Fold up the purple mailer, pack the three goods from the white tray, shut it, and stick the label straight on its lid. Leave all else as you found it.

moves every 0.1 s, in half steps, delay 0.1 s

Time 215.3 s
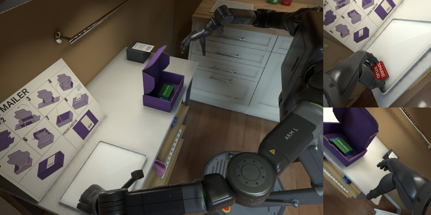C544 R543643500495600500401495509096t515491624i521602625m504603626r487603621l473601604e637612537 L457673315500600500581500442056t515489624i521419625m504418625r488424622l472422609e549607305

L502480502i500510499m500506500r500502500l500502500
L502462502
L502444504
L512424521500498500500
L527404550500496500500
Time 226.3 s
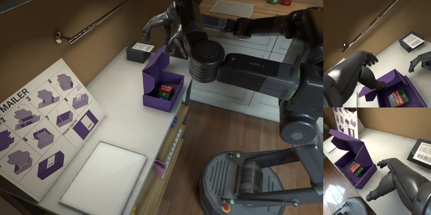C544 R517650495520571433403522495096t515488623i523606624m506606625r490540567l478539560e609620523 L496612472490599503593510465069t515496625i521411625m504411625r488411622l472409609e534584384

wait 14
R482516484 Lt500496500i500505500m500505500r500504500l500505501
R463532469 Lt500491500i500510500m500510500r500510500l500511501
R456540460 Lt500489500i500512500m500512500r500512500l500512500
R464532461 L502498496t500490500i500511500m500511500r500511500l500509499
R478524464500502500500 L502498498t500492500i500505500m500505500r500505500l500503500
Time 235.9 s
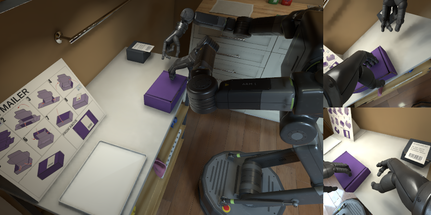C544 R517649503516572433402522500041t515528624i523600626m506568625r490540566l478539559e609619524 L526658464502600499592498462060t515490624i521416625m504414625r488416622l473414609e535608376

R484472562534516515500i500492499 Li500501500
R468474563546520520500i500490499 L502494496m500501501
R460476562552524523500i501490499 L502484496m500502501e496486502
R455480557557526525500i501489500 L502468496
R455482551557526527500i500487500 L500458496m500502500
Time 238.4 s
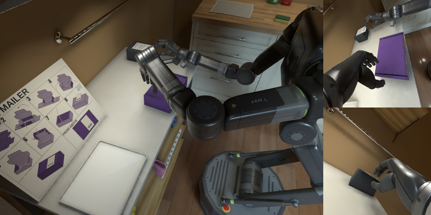C544 R494659532415542531460409515022t515528624i524565625m506565625r490540567l479539560e611657475 L494647433507600496510495401058t515490624i521417625m504417625r488416622l473414609e531602345

hold
hold
R486496501t500505500i500496500m500495500
R472496505i500495500
R466496505t500505500i500495500m500495500
R475498506t500505500i500495500m500495500
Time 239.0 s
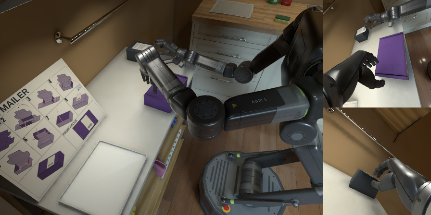C544 R490659532415542531460409515012t515533624i524561625m506561625r490540567l479539560e606655476 L494648433506600496510495401058t515490624i521417625m504417625r488416622l473414609e531602345

R486498503t500504500i500495500m500495500
R494496503t500504500i500495500m500494500
R498498500t500505500i500495500m500494500
Ri500499500m500500499
R500500500t500505500m500501499
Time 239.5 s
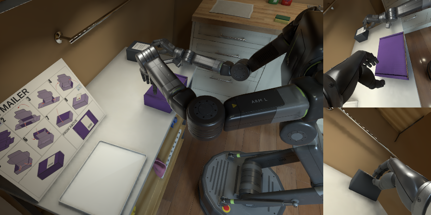C544 R487659533415542531460409515001t515539625i524555626m507555626r490540567l479539560e604653476 L494647433506600496510495401058t515490624i521417625m504417625r488416622l473414609e531602345

Rt500503499i499497499m500496499r500500499
Rt501509496i499493497m499492497r500500497l500500498
Rt501514494i498490497m499489496l501500497
Rt501516493i498491497r500500497
Rr500500497l501501497e505500508
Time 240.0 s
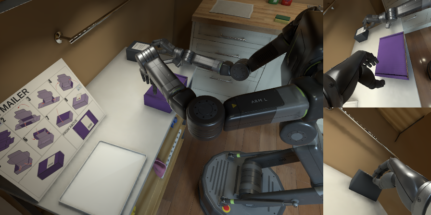C544 R487659533415542531461409515000t515541624i524553625m506554626r490540564l479539557e603652476 L494648433507600496510495401058t515490624i521417625m504417625r488416622l473414609e531602345

R502500500m499490495r500500497e512502519
Rr500500497l500500498e517504527
Rr500500497l500500498e517504529
Re517502529
Rt502515494r500501497l500501498e515500529
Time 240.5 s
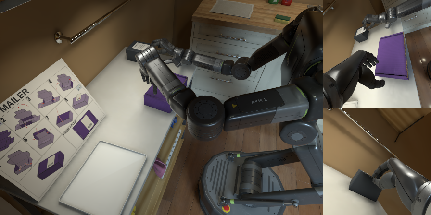C544 R487658533415542531461409515000t515541624i523553625m506554626r490540560l479540554e606653480 L494648433506600496510495401058t515490624i521417625m504417625r488416622l473414609e531602345

Re515498527
Re512496525
Rr500501499l500501498e512496525
Re510496525
Re510496525
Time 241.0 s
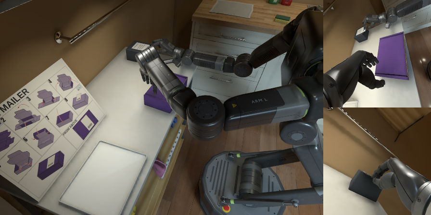C544 R487658533415542531461409515000t515541624i523553625m506554626r490542557l478542551e609653487 L494648433506600496510495401058t515490624i521417625m504417625r488416622l473414609e531602345

Rm499490495r500501499e510494525
Re508494525
Re508492525
Re509490527
Re509488529
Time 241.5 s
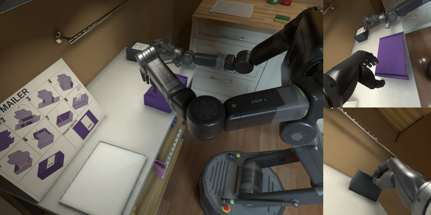C544 R487658533415542531461409515000t515541624i523553625m506554626r490542556l478542551e611651493 L494648433506600496510495401058t515490624i521417625m504417625r488416622l473414609e531602345

Re507488531
Re507486531
Re505484534
Re505480536
Re504476538
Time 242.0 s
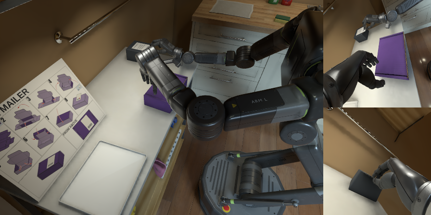C544 R487659533415542531461409515000t515541624i523553625m506554626r490542556l478542551e613648501 L494648433506600496510495401058t515490624i521417625m504417625r488416622l473414609e531602345

R504498500e503480532
R506496499e506488518
R508490499e509500505
R512486497e512506501
R518476494e518512498
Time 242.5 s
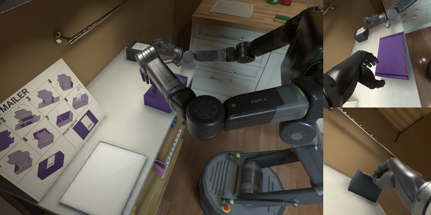C544 R487657533415542531460409515000t515541624i523553625m506553625r490542556l478542551e614645505 L494648433507600496510495401058t515490624i521417625m504417625r488416622l473414609e531602345

R523462492502502502500e524516496
R525450488t501513495m499490495
R524446480503500506500
R526448461503500508500
R532452441503500510500
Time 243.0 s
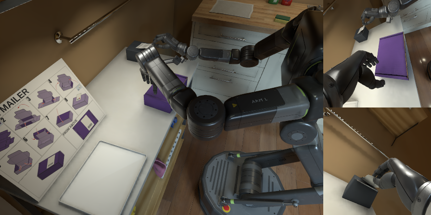C544 R493647529414539532463408514000t515542623i523553625m505551625r490542556l478542551e621651501 L494648433506600496510495401058t515490624i521417625m504417625r488416622l473414609e531602345

R537464422503502508500
R540478410503504508500
R540492396503504508500t501511496m500493496e534538434
R541498386505504508500t501513495e538528456
R540500378505504508500e538520472
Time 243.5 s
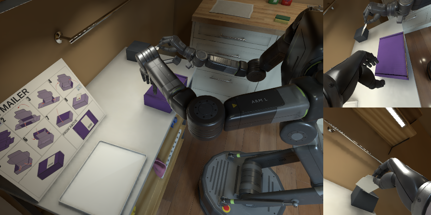C544 R501642510412534535469406513000t515542623i523553625m505551625r490542556l478542551e627660486 L494648433507600496510495401058t515490624i521417625m504417625r488416622l473414609e531602345

R542500371e532514479
R540500372503502506500e525508488
R540502376503502506500e515506489
R537504386503502506500e505502493
R534502398502502504500e497502494
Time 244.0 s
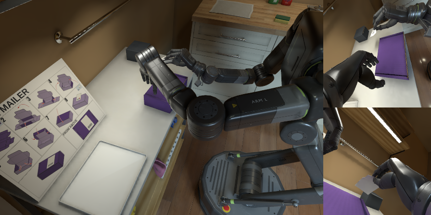C544 R510643479412529538474404511000t515542623i523553625m505551625r490542556l478542551e634664481 L494648433506600496510495401058t515490624i521417625m504417625r488416622l473414609e531602345

R530502411500502504500e498504482
R528504417500502504500t501510496m500494496r499501500e501508466
R527506423500502504500t500508498i499494498m500495497
R525508427502502504500
R519506444t500508497
